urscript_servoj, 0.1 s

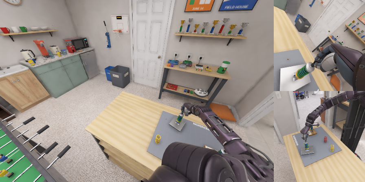R joints -49 42 55 90 56 -37 6, 215 -640 186, 15 -13 -98, 73 -65 20, 4, tips 12 30 104, 20 47 105, 5 47 105, -9 36 47, -18 35 43. Torso joints 894. Base. Head -42 38. Camera 113 -62 753, 58 -52 -62, -67 -74 0
servoj([-0.8532, 0.7264, 0.9544, 1.5763, 0.9764, -0.6498, 0.1121])
rq_move(242)
set_thumb([0.012, 0.030, 0.104])
set_index([0.020, 0.047, 0.105])
set_middle([0.005, 0.047, 0.105])
set_ring([-0.009, 0.036, 0.047])
set_little([-0.018, 0.035, 0.043])
set_torso([0.894])
set_base([0.000, 0.000, 0.0000])
set_head([-0.7322, 0.6671])

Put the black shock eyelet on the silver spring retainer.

servoj([-0.8454, 0.7271, 0.9528, 1.5714, 0.9665, -0.6529, 0.1217])
rq_move(255)
set_thumb([0.014, 0.040, 0.100])
set_index([0.019, 0.042, 0.103])
set_middle([0.005, 0.041, 0.102])
set_base([0.000, 0.000, 0.0005])
